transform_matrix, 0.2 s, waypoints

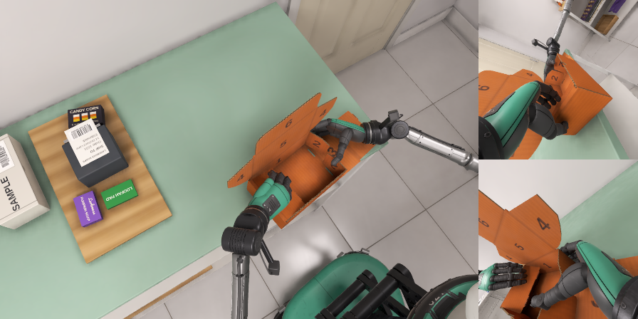R 540 -90 62, -4 99 -12, 100 3 -7, 96, tips 34 -16 119, 21 97 125, 4 98 125, -12 98 121, -28 94 107. L 521 93 73, 43 -21 -88, 8 98 -20, 45, tips 14 -19 124, 21 -79 125, 4 -78 125, -12 -75 122, -28 -77 109. Base. Camera 393 317 962, 26 -24 -94, -63 -78 2
right matrix: 0.064 0.997 -0.040 0.540 0.124 0.032 0.992 -0.090 0.990 -0.069 -0.121 0.062; gripper: 0.096; thumb: 0.034 -0.016 0.119; index: 0.021 0.097 0.125; middle: 0.004 0.098 0.125; ring: -0.012 0.098 0.121; little: -0.028 0.094 0.107
left matrix: -0.898 0.081 0.433 0.521 -0.016 0.977 -0.214 0.093 -0.441 -0.199 -0.875 0.073; gripper: 0.045; thumb: 0.014 -0.019 0.124; index: 0.021 -0.079 0.125; middle: 0.004 -0.078 0.125; ring: -0.012 -0.075 0.122; little: -0.028 -0.077 0.109
base: 0.000 0.000 0.000

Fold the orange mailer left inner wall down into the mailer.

right matrix: 0.043 0.998 -0.047 0.540 0.123 0.041 0.992 -0.088 0.991 -0.049 -0.121 0.054; thumb: 0.015 -0.016 0.120; index: 0.021 0.096 0.126; middle: 0.004 0.096 0.125; ring: -0.012 0.096 0.121; little: -0.028 0.093 0.107
left matrix: -0.886 0.027 0.463 0.523 -0.012 0.997 -0.082 0.092 -0.464 -0.078 -0.883 0.057; gripper: 0.028; thumb: 0.015 -0.025 0.124; index: 0.021 -0.076 0.125
